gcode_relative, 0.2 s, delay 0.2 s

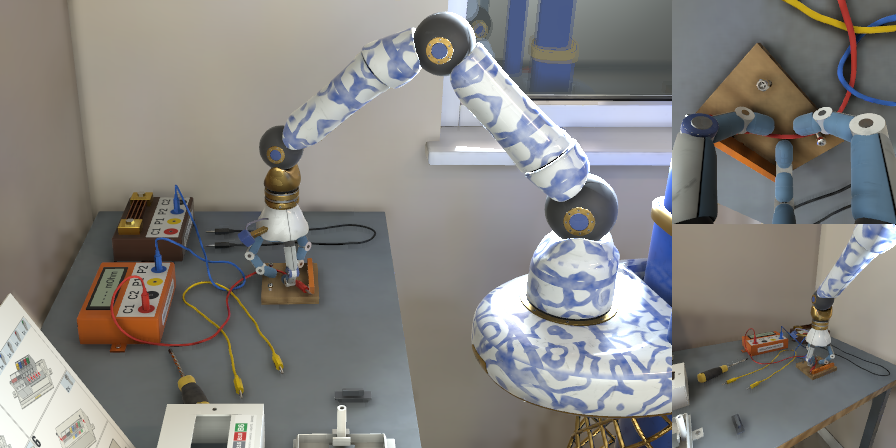R 497 -236 14, 0 -1 -100, 11 -99 1, 22, tips 0 -19 132, 16 9 132, -16 10 132. Base. Camera 757 1198 833, -22 -87 -44, -97 24 1

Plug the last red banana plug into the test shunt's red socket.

G91 G1 X0.0 Y0.0 Z0.0 A0.0 B0.0 C0.0 S11.6
M100 (thumb) 0.0 1.0 -0.8
M100 (middle) 0.5 -1.3 -0.8
